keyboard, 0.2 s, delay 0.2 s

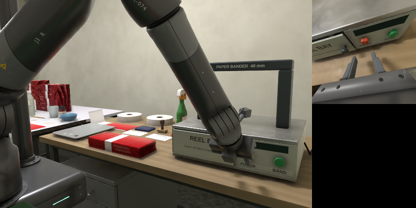R 243 275 684, 42 69 59, 82 0 -58, 44. Camera 343, 0 14 99, 100 2 0

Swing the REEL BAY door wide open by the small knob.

> a16 r11 w20 k5
